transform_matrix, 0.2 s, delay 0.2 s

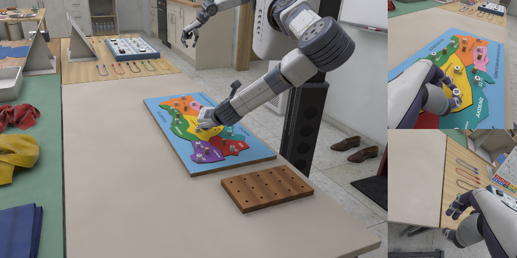R 399 -479 169, 0 0 -100, 100 0 0, 23, tips 15 28 124, 24 66 125, 6 66 125, -10 40 66, -21 40 59. L 308 260 47, -32 -63 -71, -88 47 -2, 4, tips 15 -33 124, 16 -59 125, 7 -45 63, -10 -43 56, -22 -42 51. Base. Camera 406 1294 549, -2 -89 -46, -100 1 1
right matrix: -0.002 1.000 -0.001 0.399 1.000 0.002 -0.002 -0.479 -0.002 -0.001 -1.000 0.169; gripper: 0.023; thumb: 0.015 0.028 0.124; index: 0.024 0.066 0.125; middle: 0.006 0.066 0.125; ring: -0.010 0.040 0.066; little: -0.021 0.040 0.059
left matrix: -0.343 -0.884 -0.317 0.308 -0.618 0.467 -0.633 0.260 0.708 -0.021 -0.706 0.047; gripper: 0.004; thumb: 0.015 -0.033 0.124; index: 0.016 -0.059 0.125; middle: 0.007 -0.045 0.063; ring: -0.010 -0.043 0.056; little: -0.022 -0.042 0.051
base: 0.000 0.000 0.000

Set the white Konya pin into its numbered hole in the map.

left matrix: -0.344 -0.884 -0.317 0.308 -0.633 0.467 -0.617 0.260 0.694 -0.012 -0.720 0.034; gripper: 0.000; thumb: 0.016 -0.044 0.121; index: 0.018 -0.048 0.122; middle: 0.007 -0.045 0.062; ring: -0.011 -0.044 0.055; little: -0.021 -0.041 0.051
